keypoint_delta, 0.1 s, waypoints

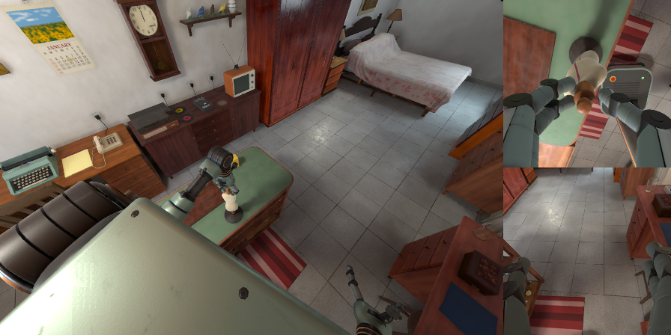R 375 663 29, 58 50 64, 73 3 -68, 126, tips 0 -75 146, 12 74 147, -12 74 147. L -117 687 405, 0 100 0, 83 -1 -56, 26, tips 0 22 146, 12 -21 147, -12 -21 146. Base. Head 30 52. Camera 967, -1 78 62, 100 1 0

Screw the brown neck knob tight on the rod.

R500500500500500499500500499 L500500501500501531500501470t500495500i500504500m500503500 B500500500 E496500
